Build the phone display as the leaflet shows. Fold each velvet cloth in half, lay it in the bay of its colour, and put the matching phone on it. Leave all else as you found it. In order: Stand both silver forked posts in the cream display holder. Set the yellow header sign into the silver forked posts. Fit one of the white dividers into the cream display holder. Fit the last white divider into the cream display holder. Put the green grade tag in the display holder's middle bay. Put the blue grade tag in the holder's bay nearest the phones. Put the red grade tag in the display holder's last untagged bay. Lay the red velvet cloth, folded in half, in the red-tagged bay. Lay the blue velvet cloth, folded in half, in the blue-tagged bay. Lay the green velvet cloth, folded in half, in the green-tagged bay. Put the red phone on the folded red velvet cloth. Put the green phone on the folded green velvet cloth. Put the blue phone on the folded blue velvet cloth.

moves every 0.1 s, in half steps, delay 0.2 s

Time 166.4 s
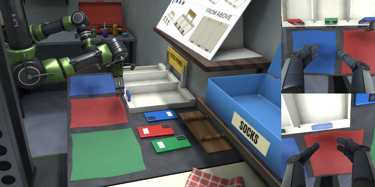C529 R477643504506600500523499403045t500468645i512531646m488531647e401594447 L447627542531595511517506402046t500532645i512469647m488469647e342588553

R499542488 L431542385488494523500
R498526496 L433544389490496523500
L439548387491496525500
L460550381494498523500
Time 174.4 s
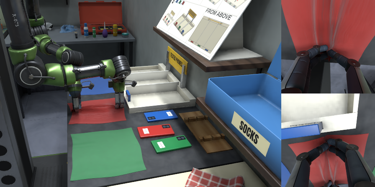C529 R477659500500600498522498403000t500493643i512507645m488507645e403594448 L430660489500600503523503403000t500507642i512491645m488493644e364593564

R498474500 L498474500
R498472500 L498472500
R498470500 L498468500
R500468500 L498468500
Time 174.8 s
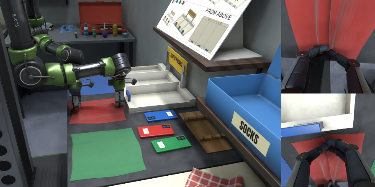C529 R477656500500600498522498403000t500493643i512507645m488507645e403594447 L430657489500600502523502403000t500507642i512491645m488493644e364593564

R500468500 L498470500
R500472500 L498474500
R498478500 L498478500
R498486500
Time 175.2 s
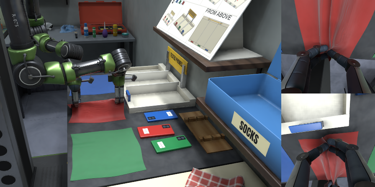C529 R477651500500600498522498403000t500493643i512506645m488507645e403594447 L430652489500600502523502403000t500507642i512491645m488493644e364593565

R498492500 L496492500
hold
hold
hold
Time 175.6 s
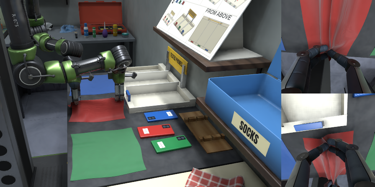C529 R477649500500600498522498403000t500493643i512506645m488507645e403594447 L430649489500600502523503403000t500507642i512491645m488493644e364593565

R500490500500500496500 L498492500
R500482500503500494500 L498482500500500498500
R498470500505498490500 L500470500501500494500
R498460500505498486500 L498460500499500492500
R498448498506500482500 L500448500499500490500
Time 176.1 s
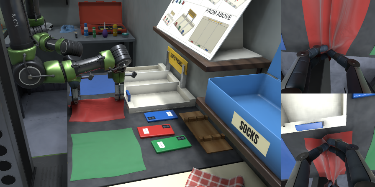C529 R477647500501600498522498403000t500493643i512506645m488507645e402594447 L430648489500600502523502403000t500507642i512491645m488493644e364593565

R498438500508500479500 L500438502499500490500
R502432500508500477500 L504434502501500488500
R506432503509500475500 L508432503501498488500
R512432505509500473500 L514432503503498486500
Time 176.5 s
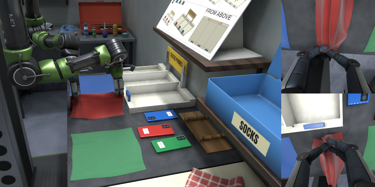C529 R477640500510599502523499403000t500493643i512506645m488507645e398594445 L430640489505600502523501403000t500507642i512491645m488493644e363593566

R516434506507498473500 L518432504503498486500
R517438508507498475500 L518438504503498488500
R517446508506498477500 L516444506503498490500
R514454505504500480500 L514454503503500490500
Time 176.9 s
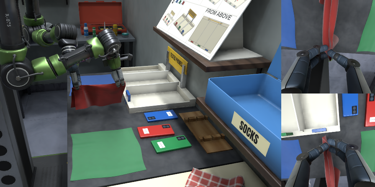C529 R479628501525597506523500403000t500493643i512506644m488507645e394594443 L433629490513599503524500403000t500507642i512491645m488493644e364593566

R512462505504500482500 L512460503503500492500
R508470503503500486500 L508470503503500494500
R506478503503498490500 L506476501
R504486502 L502486500500500496500
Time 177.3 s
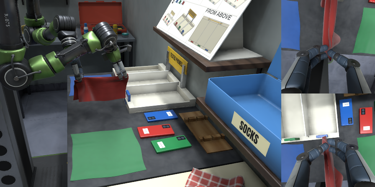C529 R482620502536593509524500403000t500493643i512506645m488507645e393594442 L436620490518598505524500403000t500507642i512491645m488493644e366593564

R502492502500500496500 L500494500500500498500
L498498500
R500500500
hold
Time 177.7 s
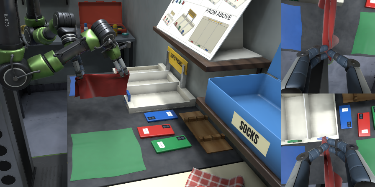C529 R483617502540591510524500403000t500493643i512506645m488507644e392594442 L437617491520598505524500403000t500507642i512491645m488493644e366594563

hold
hold
hold
hold
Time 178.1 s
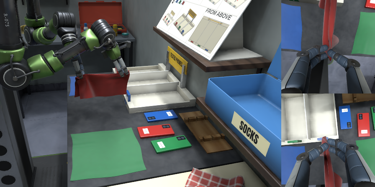C529 R483617502541591510524500403000t500493643i512506645m488507644e392594442 L437617491520598505524500403000t500507642i512491645m488493644e366594563

hold
hold
hold
hold
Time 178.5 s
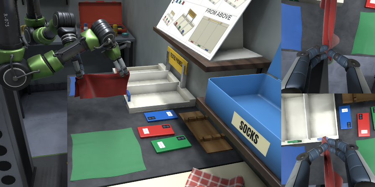C529 R483617502541591510524500403000t500493643i512506645m488507644e392594442 L437617491520598505524500403000t500507642i512491645m488493644e366594563

hold
hold
hold
hold
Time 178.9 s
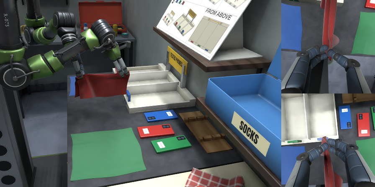C529 R483617502541591510524500403000t500493643i512506645m488507644e392594442 L437617491520598505524500403000t500507642i512491645m488493644e366594563

hold
hold
hold
hold
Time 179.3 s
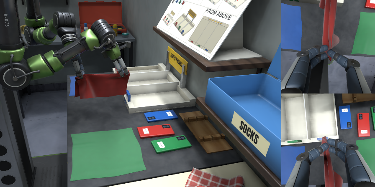C529 R483617502541591510524500403000t500493643i512506645m488507644e392594442 L437617491520598505524500403000t500507642i512491645m488493644e366594563

B501500502
B504498511
B508494525
B514491540
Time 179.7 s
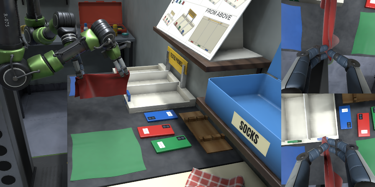C529 R483617502541591510524500403000t500493643i512506645m488507644e392594442 L437617491520598505524500403000t500507642i512491645m488493644e366594563

B519489553
B522487562
B523485568
B524485570
